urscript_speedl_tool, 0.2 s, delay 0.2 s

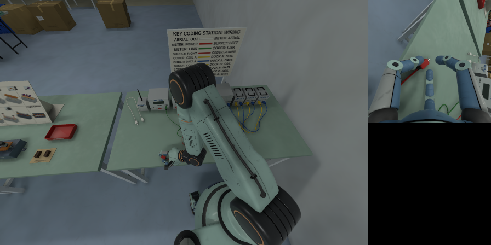R -122 728 239, -72 66 20, -9 -38 92, 30, tips 0 -23 147, 20 11 146, -20 11 146. Base. Head -11 56. Camera 767, 0 83 55, 100 0 0

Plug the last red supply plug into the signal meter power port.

speedl(in_tool([-0.005, 0.003, 0.018, 0.10, 0.00, -0.04]), a=5)
rq_move(202)
set_thumb([0.000, 0.000, 0.000])
set_index([0.000, 0.000, 0.000])
set_middle([0.000, 0.000, 0.000])
set_base([0.000, 0.000, 0.00])
set_head([0.00, 0.00])
